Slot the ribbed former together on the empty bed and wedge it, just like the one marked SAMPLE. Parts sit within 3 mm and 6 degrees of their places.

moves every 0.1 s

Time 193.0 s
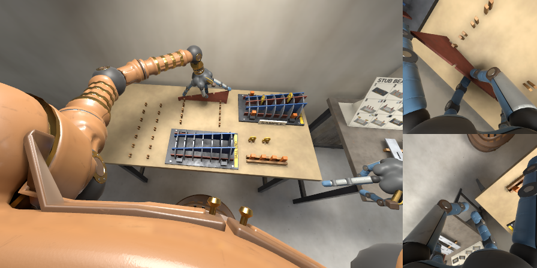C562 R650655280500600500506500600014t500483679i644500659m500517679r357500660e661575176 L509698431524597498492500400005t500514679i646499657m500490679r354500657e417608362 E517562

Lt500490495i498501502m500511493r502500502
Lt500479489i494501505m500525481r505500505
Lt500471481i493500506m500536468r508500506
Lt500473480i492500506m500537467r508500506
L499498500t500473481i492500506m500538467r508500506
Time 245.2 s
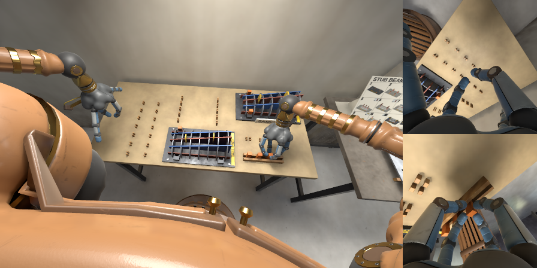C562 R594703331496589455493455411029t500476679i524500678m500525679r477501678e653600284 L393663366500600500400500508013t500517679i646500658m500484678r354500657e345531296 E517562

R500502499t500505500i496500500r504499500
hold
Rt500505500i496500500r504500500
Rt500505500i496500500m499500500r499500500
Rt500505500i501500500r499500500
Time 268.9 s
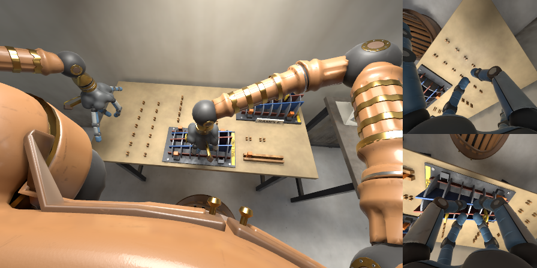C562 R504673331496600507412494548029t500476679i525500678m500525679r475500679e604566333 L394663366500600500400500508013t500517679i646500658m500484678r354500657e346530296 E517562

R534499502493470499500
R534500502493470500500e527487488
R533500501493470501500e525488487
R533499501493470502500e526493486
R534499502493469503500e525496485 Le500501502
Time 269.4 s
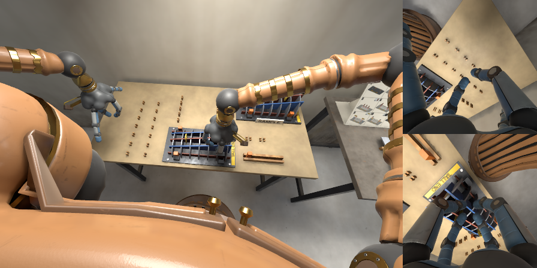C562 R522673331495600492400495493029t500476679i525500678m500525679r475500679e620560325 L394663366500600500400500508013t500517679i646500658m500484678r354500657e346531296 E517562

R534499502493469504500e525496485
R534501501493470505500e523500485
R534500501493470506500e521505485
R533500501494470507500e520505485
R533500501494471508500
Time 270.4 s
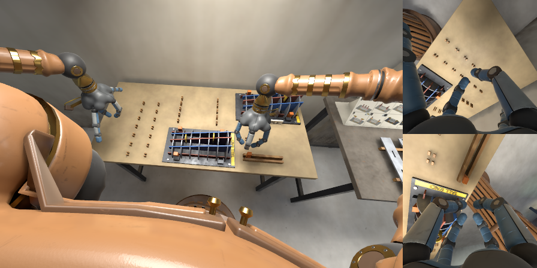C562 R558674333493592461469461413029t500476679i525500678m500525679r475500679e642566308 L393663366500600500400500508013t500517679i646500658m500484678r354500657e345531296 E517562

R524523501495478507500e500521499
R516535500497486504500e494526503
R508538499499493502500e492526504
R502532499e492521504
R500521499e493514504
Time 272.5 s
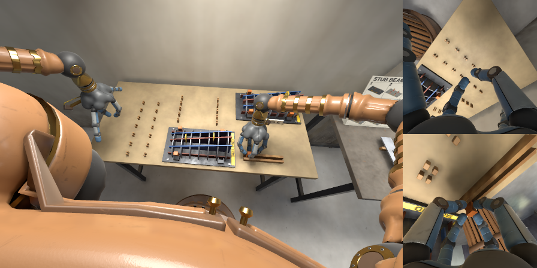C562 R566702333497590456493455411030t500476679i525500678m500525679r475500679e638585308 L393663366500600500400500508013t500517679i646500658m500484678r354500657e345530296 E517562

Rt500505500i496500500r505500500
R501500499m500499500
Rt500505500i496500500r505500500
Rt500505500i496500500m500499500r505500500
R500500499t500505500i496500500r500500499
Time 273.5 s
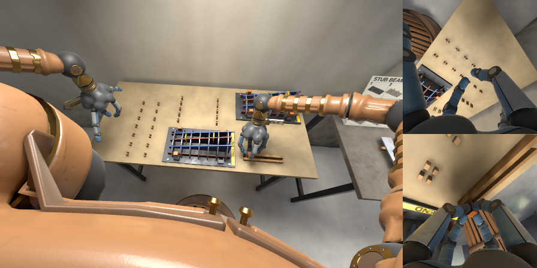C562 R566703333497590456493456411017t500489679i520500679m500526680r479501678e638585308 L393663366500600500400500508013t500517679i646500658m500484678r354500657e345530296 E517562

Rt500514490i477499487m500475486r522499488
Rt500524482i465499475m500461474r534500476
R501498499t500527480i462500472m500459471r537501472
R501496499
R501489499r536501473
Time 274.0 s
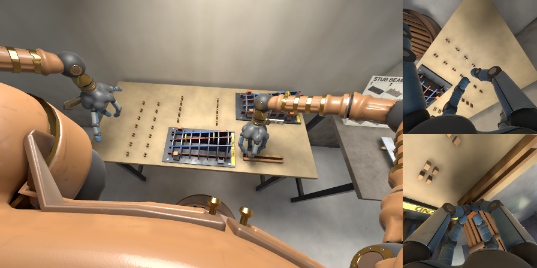C562 R566702333497590456492456411012t500491677i517500677m500523678r482500677e639585308 L393663366500600500400500508013t500517679i646500658m500484678r354500657e345530296 E517562

R500480498m500461472
R500467498e505480500
R501455498e507472499
R500447499500504499500e509466497
R497448498501509497500e508467496
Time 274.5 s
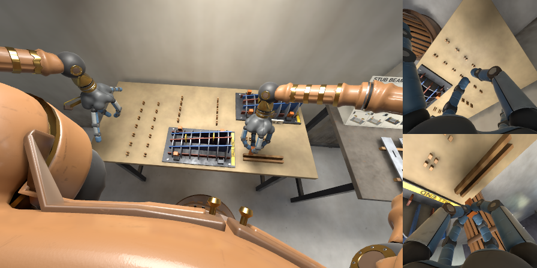C562 R566683333496590457490457410011t500492677i517500677m500523678r482500677e643572307 L393663366500600500400500508013t500517679i646500658m500484678r354500657e345530296 E517562

R493464496504516494500e506474496
R489482494507524491500e504479497
R487494493508527490500e501486500
R487497494508528490500e498488502
R487499493508528491500e496487504
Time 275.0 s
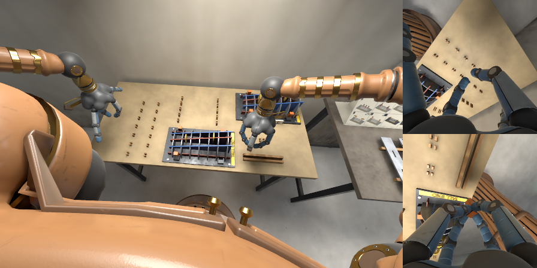C562 R560673331496596471447473420011t500492677i517500677m500522678r482500677e645561305 L393663366500600500400500508013t500517679i646500658m500484678r354500657e345531296 E517562

R487499493508528491500e494487506
R487499494508528492500
R488499493509529493500
R487499493509529494500
R487499493509529495500
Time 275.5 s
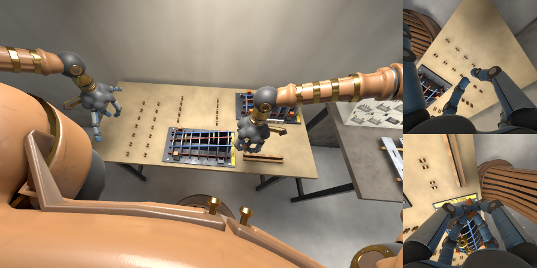C562 R553673329499599487412493452011t500492677i517500677m500522678r482500677e642556308 L393663366500600500400500508013t500517679i646500658m500484678r354500657e346530296 E517562

R487499493509529496500e492502508
R487499493509529497500
R487499493510529498500
R487499493510529499500
R488499493510529500500
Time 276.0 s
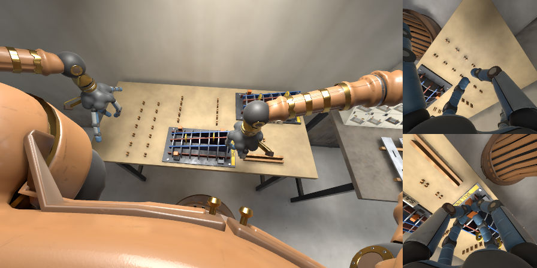C562 R545673326503600506401503511011t500492677i517500677m500522678r482500677e638561312 L393663366500600500400500508013t500517679i646500658m500484678r354500657e346531296 E517562

R487500493511529500500i463501473r536502473
R487500493511529501500e488526509
R487499493511529503500e487528507
R487499493511528504500e487532505
R487500493512528505500e486536504
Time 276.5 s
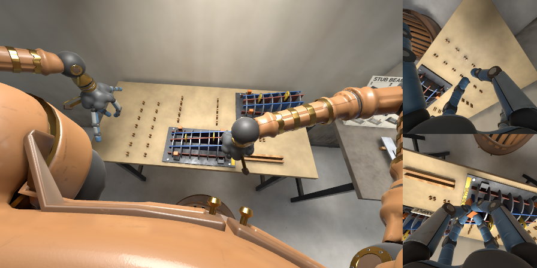C562 R538673324508597523421492561011t500492677i517500677m500523678r482500677e633577315 L393663366500600500400500508013t500517679i646500658m500484678r354500657e346530296 E517562

R487500493512528506500e484538503
R487500493512528507500e482539502
R487500493512527507500e481540501
R487501493513527508500e478541500
R487502493513527508500e472532505
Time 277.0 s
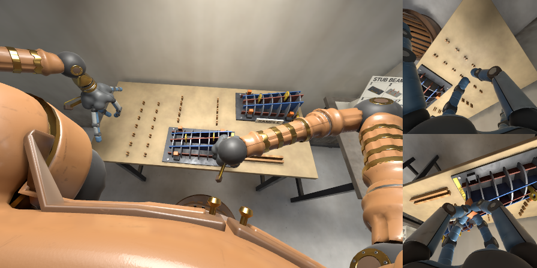C562 R531673322511592538460470586011t500492677i517500677m500523678r482500677e624599316 L393663366500600500400500508013t500517679i646500658m500484678r354500657e346531296 E517562

R487507493512526507500e464513517
R490521495510520506500e466506516
R493534497508514504500e477517505
R497536497504507502500e488520497
R501531497501502501500e495514495
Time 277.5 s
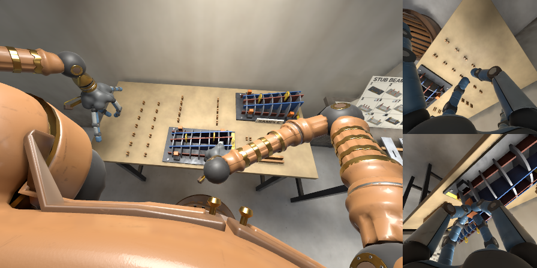C562 R526686320518585549499451587011t500492677i517500677m500523678r482500677e610608320 L394663366500600500400500508013t500517679i646500658m500484678r354500657e346530296 E517562

R502520498e499507496
R501510498e500503498
R500503498
hold
hold
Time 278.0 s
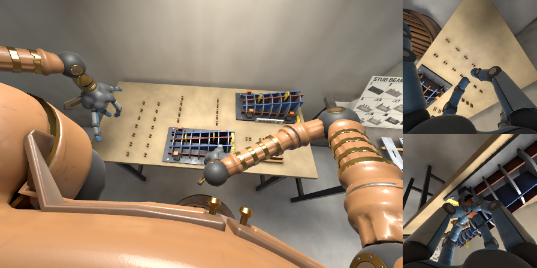C562 R526692320518585549499451587011t500492677i517500677m500523678r482500677e610610319 L393663366500600500400500508013t500517679i646500658m500484678r354500657e346531296 E517562

R501499499
R501500499
R501502499499500500500
R500504499498501501500
R500504499498501501500
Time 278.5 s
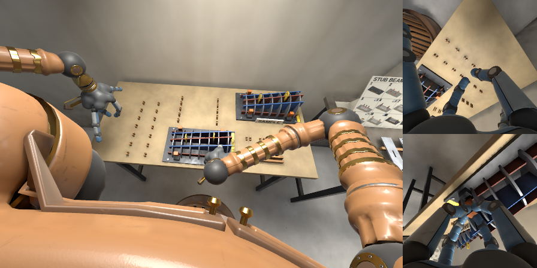C562 R526693320518587547500453588011t500492677i517500677m500523678r482500677e610611318 L394663366500600500400500508013t500517679i646500658m500484678r354500657e346530296 E517562

R500504499t500525481i464502473m501461472r537503472
R501504500
R501504499
R501503499
R500502499
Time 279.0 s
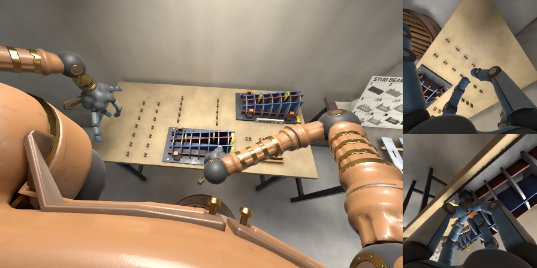C562 R526696321517587546500453588011t500492677i517500677m500523678r483500677e611612317 L393663366500600500400500508013t500517679i646500658m500484678r354500657e346530296 E517562

R499500499
R498500499500500501500
R499500499500500503500
R502501498501500505500
R504502498501500506500e516494495
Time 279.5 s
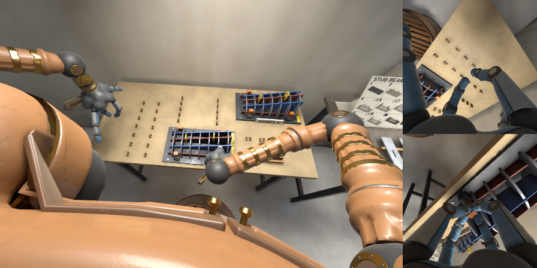C562 R526696321515587547502453588011t500492677i517500677m501523678r483501677e613612316 L394663366500600500400500508013t500517679i646500658m500484678r354500657e346530296 E517562

R505502499500500507500
R505502500499500507500
R505502500498499507500
R504503501496499505500
R503504502495500503500
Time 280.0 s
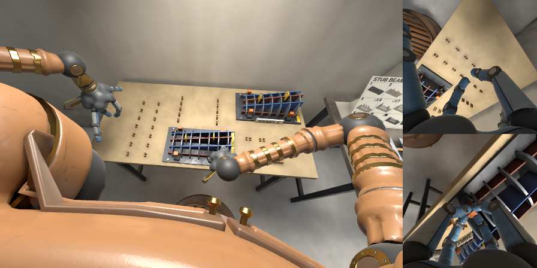C562 R527699322504590543507457590011t500492677i517501677m501523678r483501677e622609312 L393663366500600500400500508013t500517679i646500658m500484678r354500657e346531296 E517562

R502502501496500502500
hold
Rt500524483m499460472r536502473
hold
Rt500523483i465502474m499462473r535502474
Rt500512492i482501489m500480489r518501489
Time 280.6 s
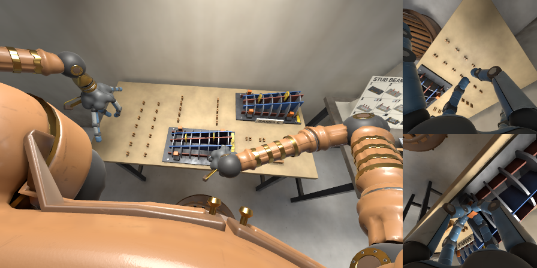C562 R528699322503591541507459591011t500492677i517501677m500523678r483501677e625608311 L393663366500600500400500508013t500517679i646500658m500484678r354500657e346531296 E517562

Rt500500499i499500500m500499500r501500500
Rt500499500i501500500m500501500r499500500
R501498499t500499500i501500500m500501500r499500500
R501495498t500499499i501500499m500501499r499501499
R501491497t500497499i502500499m500502499r498501499
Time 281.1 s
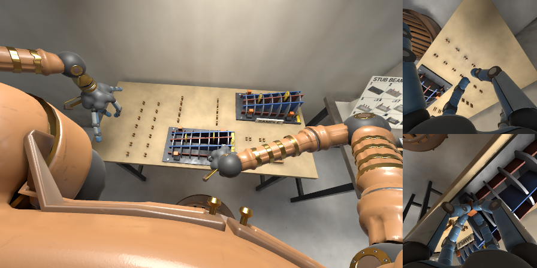C562 R528698322503591541507459591017t500489677i520500678m500525678r480501677e625607311 L393663366500600500400500508013t500517679i646500658m500484678r354500657e346531296 E517562

R501492493t500488500i507500499m500506499r493500500
R500496490t500488502i507500501m500504501r493499502e497500502
R499501491i503500502m500501501r496499502e496502502
R500504495t500497501i499500501m500498500r500500501e497502501
R501505498m500496500r502500500
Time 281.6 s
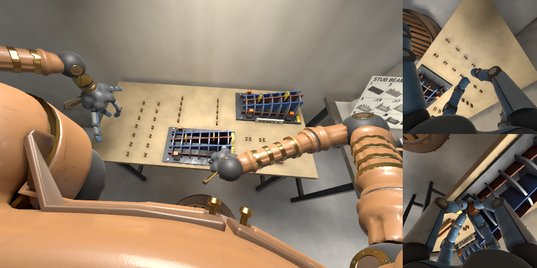C562 R528697319503591541507459591032t500477679i525500679m500528679r474500679e624608311 L393663366500600500400500508013t500517679i646500658m500484678r354500657e346531296 E517562

R501505499t500499500m500496500r502500500
R501504499m500496500
Rm500495500
Rm500494499
Rm500493499
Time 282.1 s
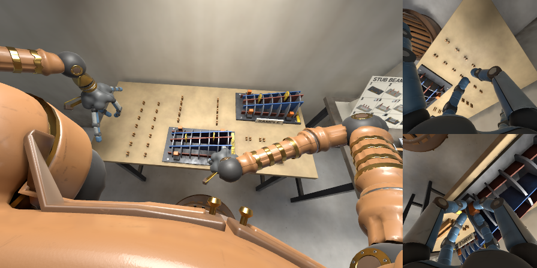C562 R528698319503591542507458590032t500476678i524500678m500528679r476500679e624608311 L393663366500600500400500508013t500517679i646500658m500484678r354500657e346531297 E517562

Rm500493499
R501503498t500495500i504500500m500498499r496500500
R501500498t500490500i510500500m500505499r490500500
R501496499t500486500i515500500m500513499r485500500
R501488500m500514500
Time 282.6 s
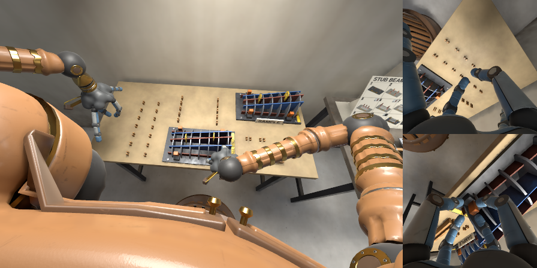C562 R528696319503591541507459591051t500464679i535500678m500534678r465500678e624608311 L393663366500600500400500508013t500517679i646500658m500484678r354500657e346531296 E517562

R502480499499500500500m500509501
R507470500498500500500e509480503
R516465503497501500500e519472499
R535474507493500500500e539462484
R551486511490500501500e553454470
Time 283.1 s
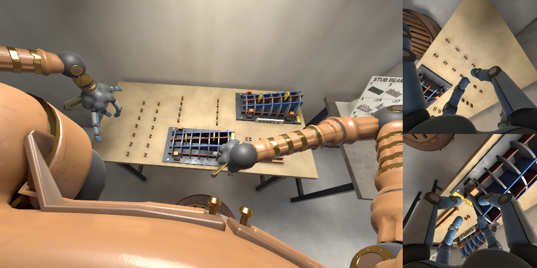C562 R539682321503594534507466594060t500461678i540500678m500540679r460500679e635596309 L394663366500600500400500508013t500517679i646500658m500484678r354500657e346531296 E517562

R559491513488500501500e554450463
R560492513488500501500e546452461
R560492514488500501500e538452462
R559492514488500501500e530454465
R557492513488501501500e522459470
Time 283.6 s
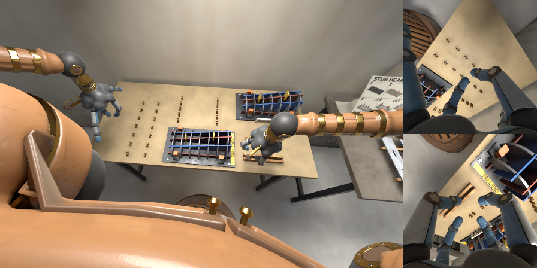C562 R567679328501599514508486599060t500461678i540500678m500540679r460500679e658569288 L393663366500600500400500508013t500517679i646500658m500484678r354500657e345530296 E517562

R553493512489501501500e515467475 Le500502503
R544494510491500501500
R533495507494500500500
R520498503496500500500
R511500501
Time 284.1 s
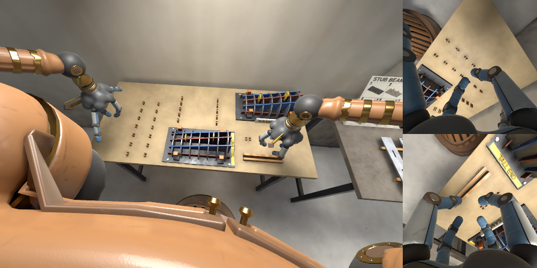C562 R588676332499600499508501600060t500461678i540500678m500540679r460500679e663559278 L393663366500600500400500508013t500517679i646500658m500484678r354500657e345531296 E517562

hold
R502499499500500499500
hold
hold
R500500498
hold
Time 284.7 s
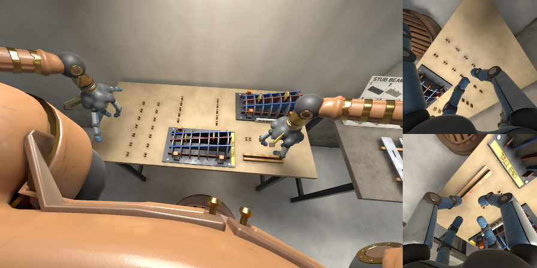C562 R589676332500600498508502600060t500461678i540500678m500540679r460500679e664558278 L393663366500600500400500508013t500517679i646500658m500484678r354500657e345531296 E517562

hold
hold
hold
hold
hold
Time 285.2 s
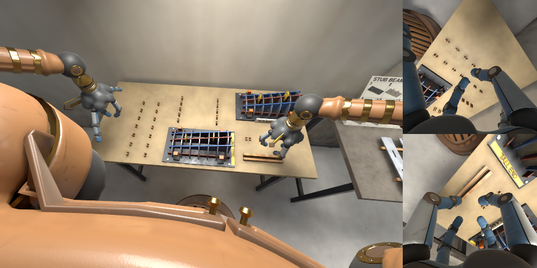C562 R589676332500600498508502600060t500461678i540500678m500540679r460500679e663558278 L393663366500600500400500508013t500517679i646500658m500484678r354500657e345531296 E517562

hold
hold
hold
hold
hold
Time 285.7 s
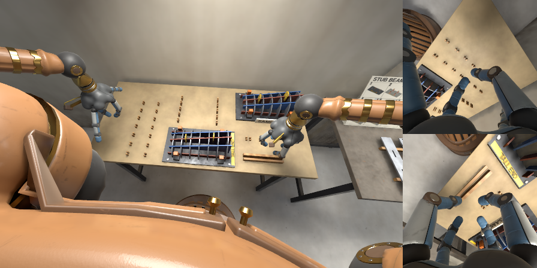C562 R589676332500600498508502600060t500461678i540500678m500540679r460500679e663558278 L393663366500600500400500508013t500517679i646500658m500484678r354500657e345531296 E517562

done
